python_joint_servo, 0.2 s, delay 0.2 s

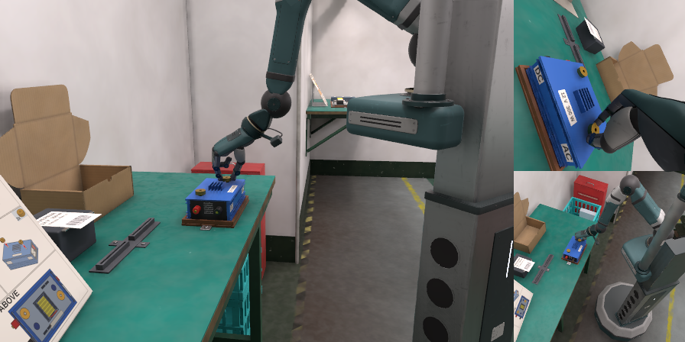R joints -48 44 126 -33 -27, 393 368 82, 31 -6 -95, 36 93 5, 8, tips 15 30 124, 15 63 127, 6 44 72. Torso joints 719. Base. Camera -556 841 376, 83 -50 -26, -52 -86 -1
arm.servo_j([-0.837, 0.767, 2.198, -0.583, -0.466])
arm.gripper.move(0.008)
arm.move_thumb(0.015, 0.030, 0.124)
arm.move_index(0.015, 0.063, 0.127)
arm.move_middle(0.006, 0.044, 0.072)
torso.move(0.719)
base.move(0.000, 0.000, 0.000)

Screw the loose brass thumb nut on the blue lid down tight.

arm.servo_j([-0.820, 0.758, 2.181, -0.517, -0.257])
arm.gripper.move(0.000)
arm.move_thumb(0.018, 0.054, 0.116)
arm.move_index(0.020, 0.036, 0.115)
arm.move_middle(0.006, 0.044, 0.067)
